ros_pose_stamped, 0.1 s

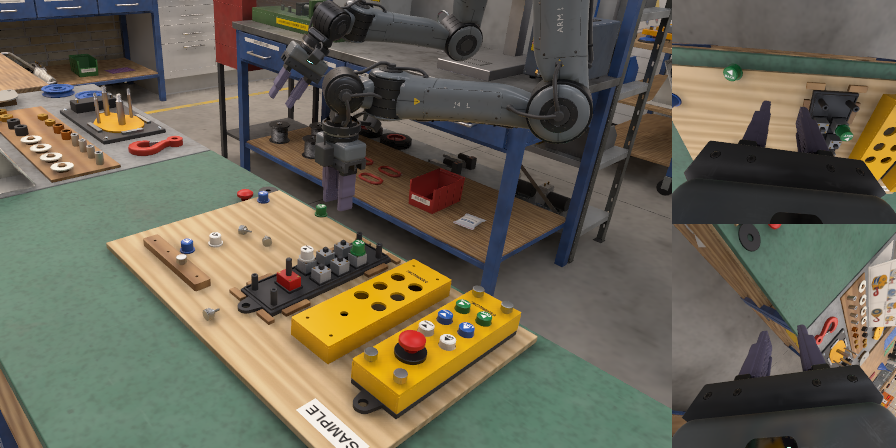R 489 -117 184, 52 15 -84, 77 35 53, 38. L 317 225 93, 0 1 -100, -66 76 1, 37. Base. Camera 239 1216 565, 7 -88 -47, -99 -10 5
right_pose: {position: {x: 0.4886, y: -0.1173, z: 0.1836}, orientation: {x: 0.531, y: 0.800, z: 0.214, w: 0.181}}
right_gripper: {position: 0.0378}
left_pose: {position: {x: 0.3166, y: 0.2248, z: 0.0932}, orientation: {x: -0.350, y: 0.937, z: 0.005, w: 0.001}}
left_gripper: {position: 0.0375}
base: {forward: 0.0000, left: 0.0000, turn_left: 0.000}

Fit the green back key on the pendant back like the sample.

right_pose: {position: {x: 0.4888, y: -0.1171, z: 0.1833}, orientation: {x: 0.531, y: 0.800, z: 0.214, w: 0.180}}
left_pose: {position: {x: 0.3382, y: 0.1772, z: 0.0906}, orientation: {x: -0.327, y: 0.945, z: -0.001, w: -0.001}}
